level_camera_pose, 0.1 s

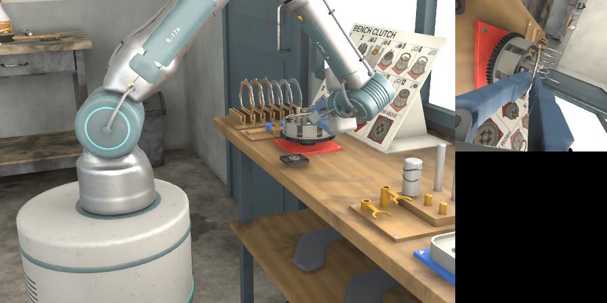R 202 349 1339, -30 35 89, -11 -94 33, 2. Base. Camera 437, -1 31 95, 100 3 0
R550587585470535589489406533002 B500500500

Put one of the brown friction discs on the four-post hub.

R550587585470535589489406533012
